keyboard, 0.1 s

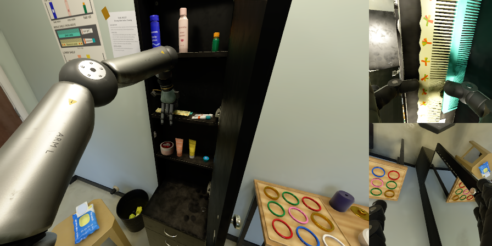R 297 191 51, -24 93 30, -97 -20 -16, 126, tips 0 -75 145, 23 74 147, 0 74 147, -23 74 147. L -62 239 650, 13 94 33, 33 -35 87, 31, tips 0 27 129, 23 -91 138, 0 -22 131, -23 -83 143. Base. Head 17 25. Camera 847, 0 43 90, 100 0 0

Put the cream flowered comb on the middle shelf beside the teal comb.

L> a1 s1 x15
